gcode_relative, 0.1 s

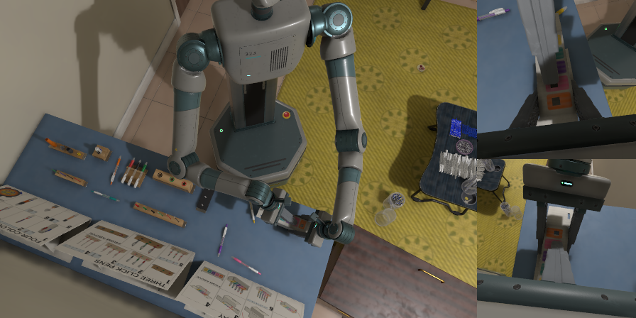R 631 -29 79, 37 46 -81, 79 -61 1, 0. L 636 -17 19, -36 -45 -82, -79 61 1, 53. Base. Camera 847 -242 1552, -33 4 -94, 23 97 -4

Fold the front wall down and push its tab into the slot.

T1 G91 G1 X-1.6 Y-3.1 Z8.8
T2 G91 G1 X0.2 Y1.0 Z1.8 A0.0 B0.0 C0.0 S62.8
